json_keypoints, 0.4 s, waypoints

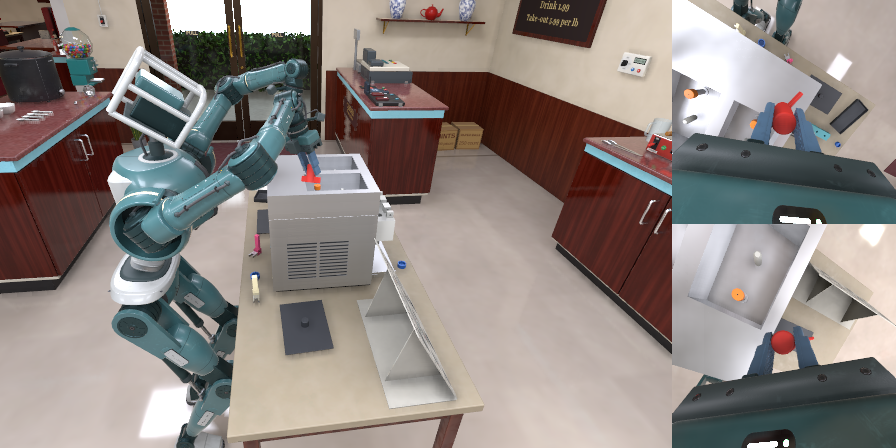R 457 14 479, 33 -2 -94, 64 -73 24, 27. L 383 291 512, -20 -7 -98, -31 95 0, 27. Base. Camera 374 -1060 944, 13 85 -52, 99 -13 3
{"right": {"points": [417.4, 16.4, 591.9, 441.7, 31.6, 473.0, 472.1, -2.7, 484.2]}, "left": {"points": [407.9, 299.8, 629.1, 376.2, 313.8, 511.9, 390.8, 268.9, 512.1]}, "base": [0.0, 0.0, 0.000]}

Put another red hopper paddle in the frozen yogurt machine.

{"right": {"points": [471.5, 73.7, 591.0, 527.1, 83.5, 484.6, 532.5, 64.3, 487.6]}, "left": {"points": [408.0, 299.9, 629.2, 380.4, 301.1, 512.0, 386.7, 281.6, 512.1]}, "base": [0.0, -0.1, 0.000]}
